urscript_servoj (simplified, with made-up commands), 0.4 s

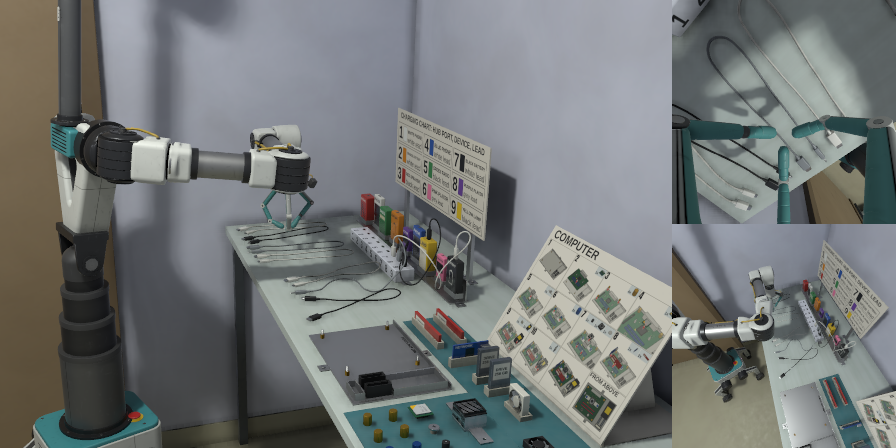R joints 87 32 -87 105 83 -91 -107, 591 -73 42, 0 0 -100, -100 0 0, 23, tips 0 -18 168, 16 9 168, -16 9 168. Torso joints 291. Base. Camera -619 -1906 796, 57 76 -31, 80 -60 1
servoj([1.5261, 0.5589, -1.5219, 1.8275, 1.4548, -1.5822, -1.8760])
rq_move(221)
set_thumb([0.000, -0.018, 0.168])
set_index([0.016, 0.009, 0.168])
set_middle([-0.016, 0.009, 0.168])
set_torso([0.291])
set_base([0.000, 0.000, 0.0000])

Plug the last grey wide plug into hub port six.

servoj([1.5027, 0.5366, -1.5334, 1.8340, 1.4286, -1.5638, -1.8490])
rq_move(220)
set_thumb([0.000, -0.019, 0.168])
set_index([0.016, 0.010, 0.168])
set_base([0.000, 0.000, 0.0001])
